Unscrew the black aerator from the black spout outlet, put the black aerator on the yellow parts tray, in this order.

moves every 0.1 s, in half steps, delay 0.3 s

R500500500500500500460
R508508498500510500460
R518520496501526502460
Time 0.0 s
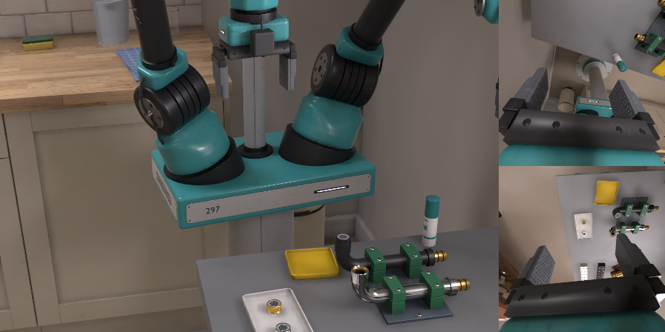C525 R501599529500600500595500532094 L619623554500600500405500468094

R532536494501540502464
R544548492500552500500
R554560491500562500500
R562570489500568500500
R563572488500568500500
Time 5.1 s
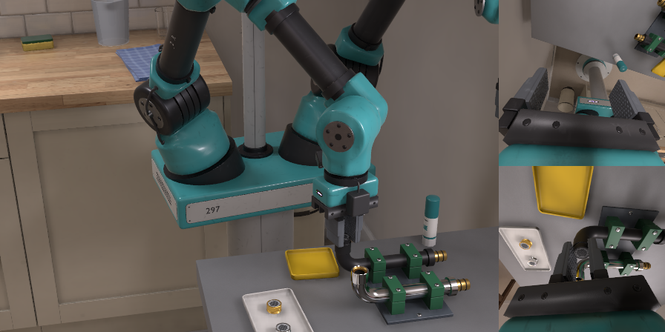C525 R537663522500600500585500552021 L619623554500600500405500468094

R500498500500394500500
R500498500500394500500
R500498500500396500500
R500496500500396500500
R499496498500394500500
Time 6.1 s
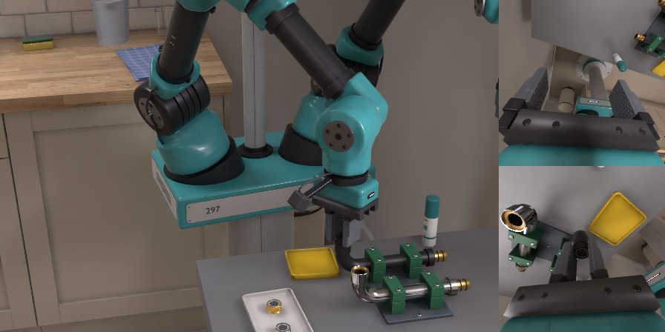C525 R537663522500600500418500557021 L619623554500600500405500468094

R499496498500398500500
R499496498500394500500
R499496498500394500500
R499496498500416500500
R499496498500454500500
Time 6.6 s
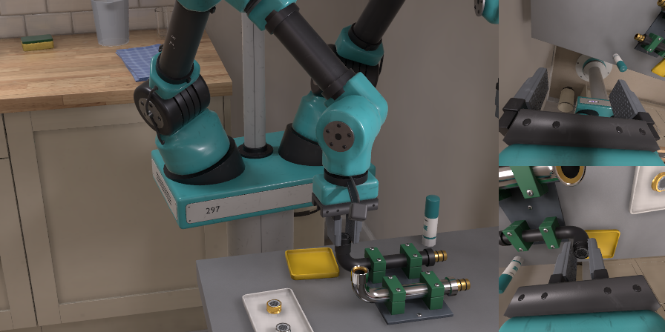C525 R537663522500600500407500464021 L619623554500600500405500468094

hold
hold
R500500500500500500500
hold
hold
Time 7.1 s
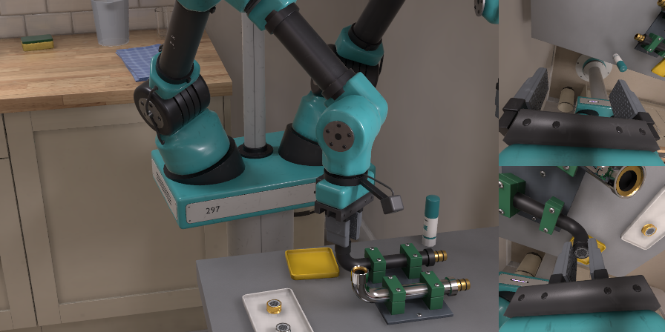C525 R537663522500600500435500424021 L619623554500600500405500468094

hold
R500500500500500500510
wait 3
R500500500500502500500
R500500500500530500500
R500498500500570500500
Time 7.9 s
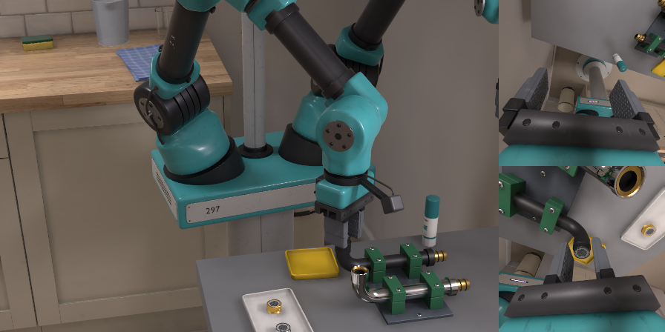C525 R537663522500600500435500424031 L619623554500600500405500468094

R500496500500592500500
R500498500500600500500
R500500500500606500500
R500500500500606500500
R500500500500606500500
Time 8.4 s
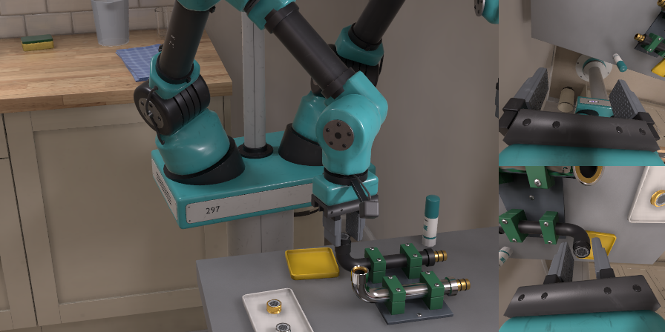C525 R537662522500600500409500458031 L619623554500600500405500468094

R500500500500606500500
R500500500500608500500
R500500500500606500500
R500500500500604500500
R500500500501606502500
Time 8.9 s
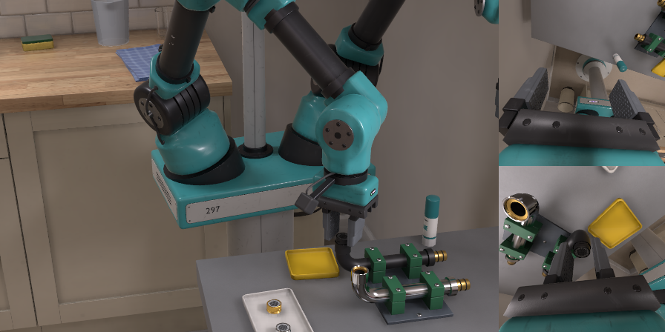C525 R537662522501600500421501561031 L619623554500600500405500468094

R500500500500606500500
R500502500500606500500
R500502500500604500500
R500500500500606500500
R500500500500604500500
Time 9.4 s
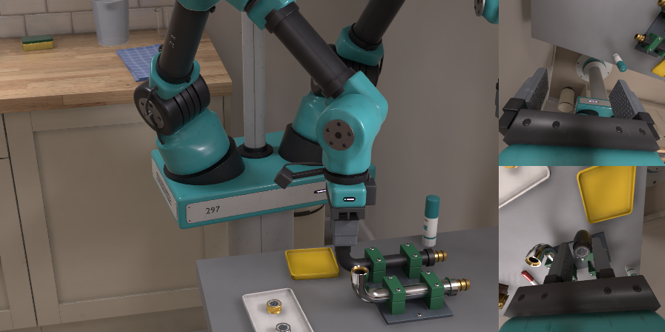C525 R537662522500600499508501600031 L619623554500600500405500468094

R500500500500606500500
R500500500500606500500
R500500500500604500500
R500500500500604500500
R500500500500606500500
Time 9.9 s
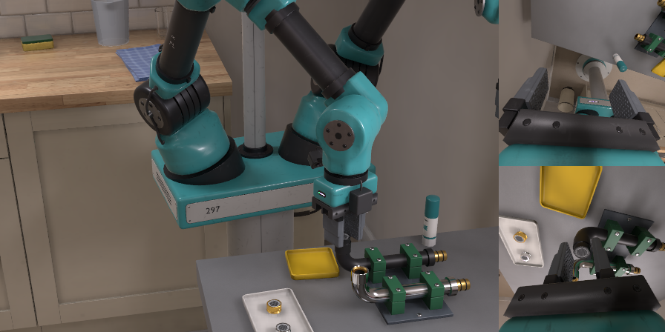C525 R537662522500600500588500547031 L619623554500600500405500468094

R500500500500606500500
R500500500500606500500
R500500500500606500500
R500500500500608500500
R500502500500606500500
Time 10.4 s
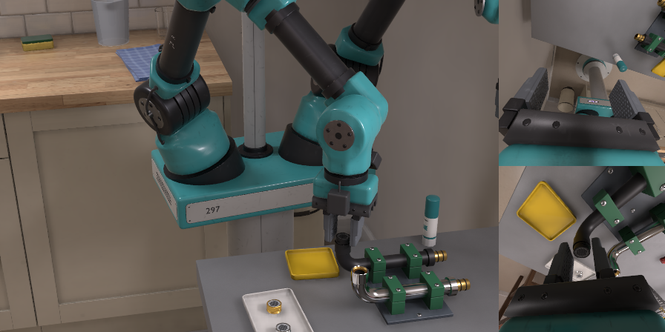C525 R537662522500600500588500453031 L619623554500600500405500468094

R500502500500604500500
R500500500500604500500
R500500500500594500500
R500500500500558500500
hold
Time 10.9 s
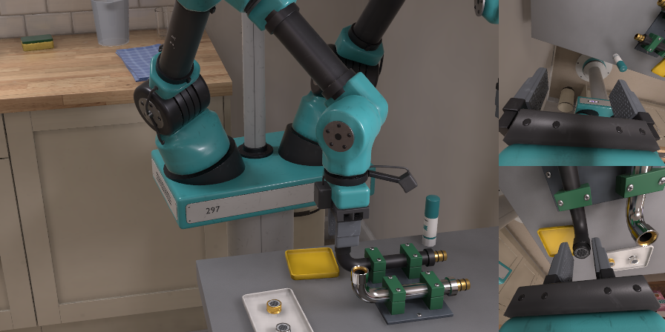C525 R537663522500600500508500400031 L619623554500600500405500468094

hold
R500500500498500501469
hold
hold
hold
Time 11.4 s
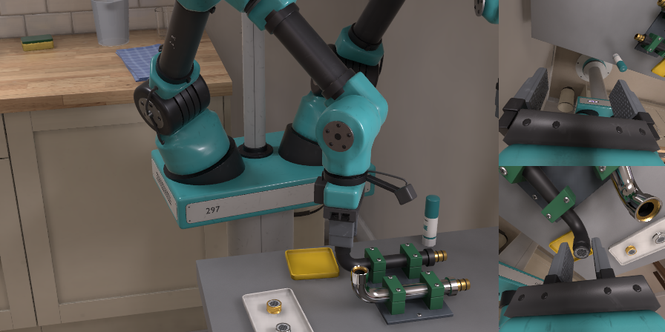C525 R537663522500600500473500404031 L619623554500600500405500468094

hold
R500500500500472500500
R500500500500428500500
R500500500500404500500
R500498500502398499500
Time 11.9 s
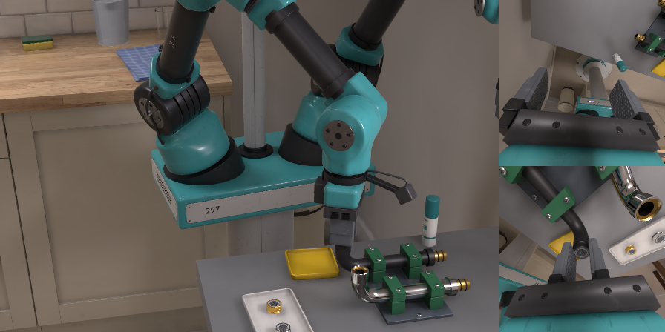C525 R537663522500600499475499403022 L619623554500600500405500468094

R500498500502394499500
R500498500500394500500
R500498500500394500500
R500498500500394500500
R500498500500394500500
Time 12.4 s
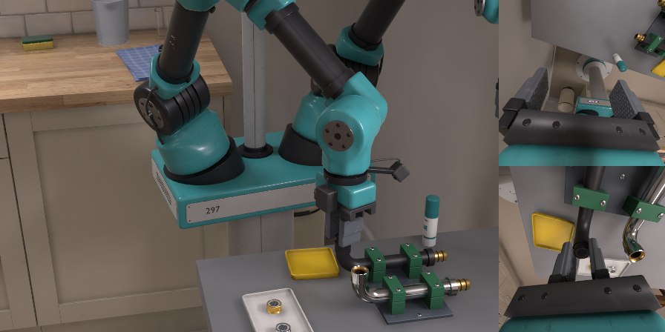C525 R537662522501600500561499421022 L619623554500600500405500468094

R500498500500392500500
R500498500500394500500
R500498500500396500500
R500498500500396500500
R500498500500394500500
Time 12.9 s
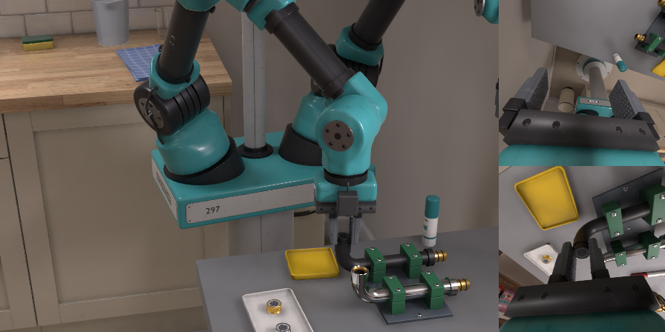C525 R537662522501600500600499509022 L619623554500600500405500468094

R500498500500394500500
R500498500500394500500
R500498500500394500500
R500498500500396500500
R500498500500396500500
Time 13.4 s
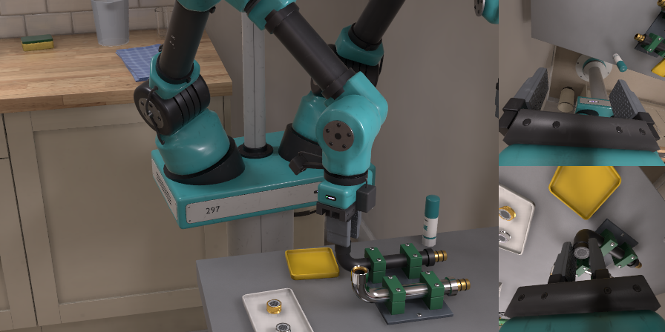C525 R537662522500600500547500588022 L619623554500600500405500468094

R500496500500394500500
R500496500500394500500
R500496500500394500500
R500496500500394500500
R500496500500396500500
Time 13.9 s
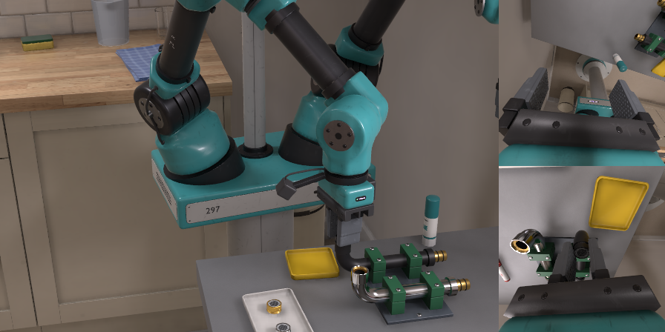C525 R537662522500600500461500592022 L619623554500600500405500468094

R500496500500394500500
R500496500500394500500
R500496500500396500500
R500496500500394500500
R500496500500392500500
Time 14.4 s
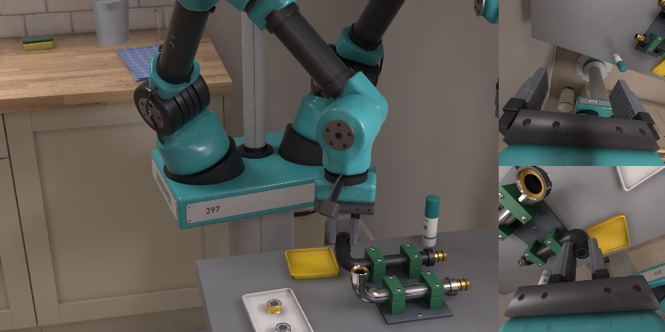C525 R537662522500600500400500508022 L619623554500600500405500468094

R500496500500408500500
R500496500500448500500
R500496500500484500500
hold
hold
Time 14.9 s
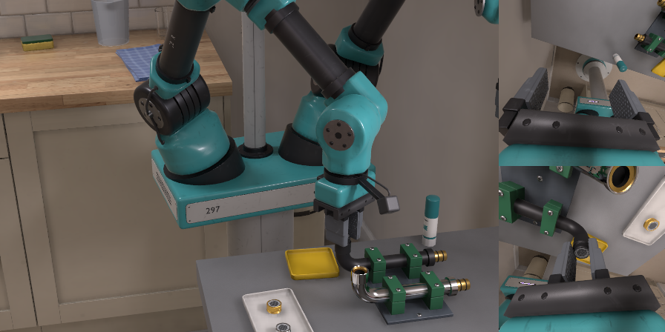C525 R537662522500600499432500426022 L619623554500600500405500468094

R500496500500500500510
R500496500500500500509
hold
hold
R500502500500512500500
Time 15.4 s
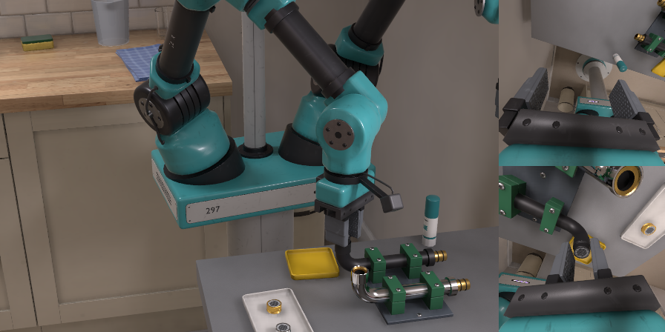C525 R537662522500600499434500425031 L619623554500600500405500468094

R500502500500552500500
R500500500500588500500
R500500500500602500500
R500500500500606500500
R500500500500606500500
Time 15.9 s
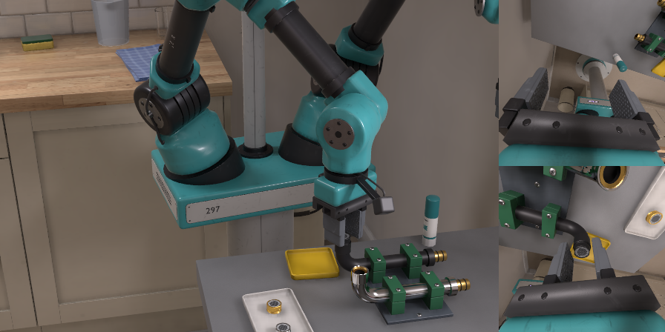C525 R537662522500600499417500445031 L619623554500600500405500468094

R500500500500606500500
R500502500500604500500
R500502500500604500500
R500500500500604500500
R500500500500604500500
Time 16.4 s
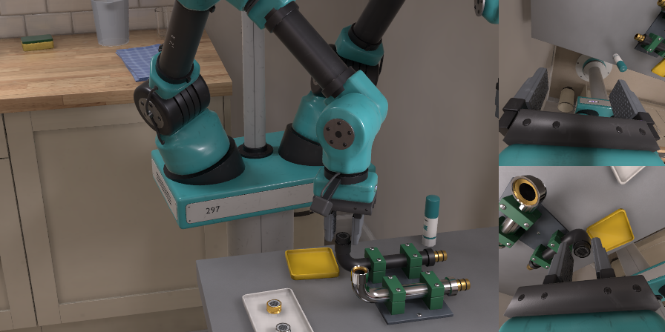C525 R537662522500600499408500540031 L619623554500600500405500468094

R500500500500604500500
R500500500500604500500
R500500500500604500500
R500502500500606500500
R500502500500604500500
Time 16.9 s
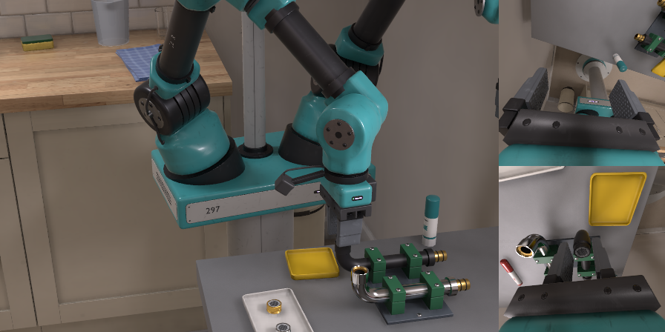C525 R537662522500600499482501598031 L619623554500600500405500468094

R500500500500604500500
R500500500500604500500
R500500500500606500500
R500500500500606500500
R500500500500604500500
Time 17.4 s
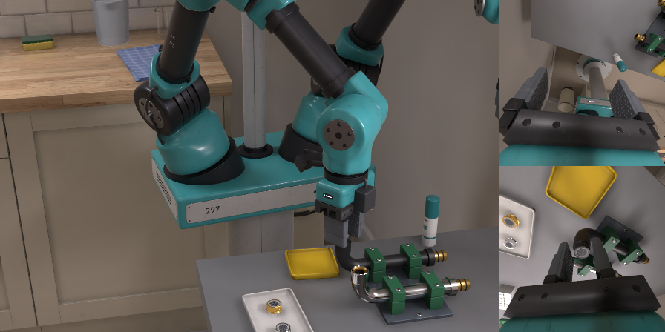C525 R537662522500600500573500569031 L619623554500600500405500468094

R500502500500606500500
R500502500500606500500
R500500500500606500500
R500500500500604500500
R500500500500604500500
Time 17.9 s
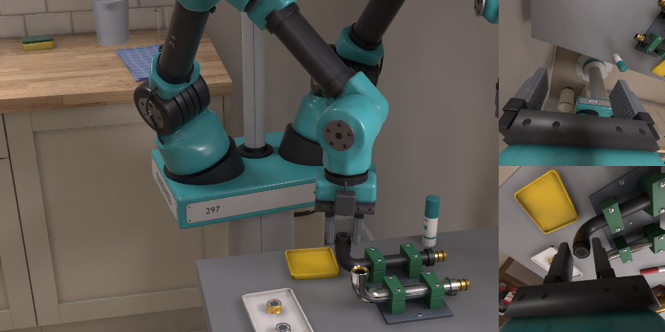C525 R537662522500600500597500477031 L619623554500600500405500468094

R500500500500606500500
R500500500498604501500
R500500500498606501500
R500500500500600500500
R500500500500568500500
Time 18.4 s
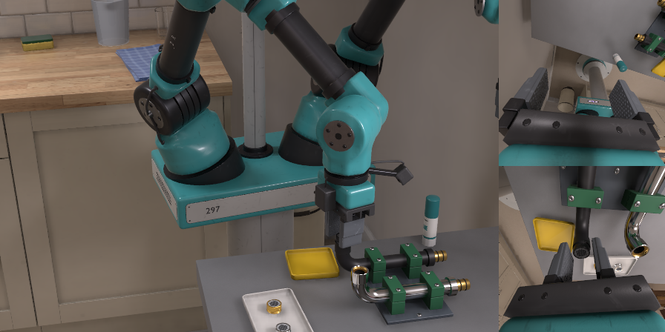C525 R537662522500600500543500410031 L619623554500600500405500468094

R500502500500528500500
hold
hold
R500500500500500500469
hold
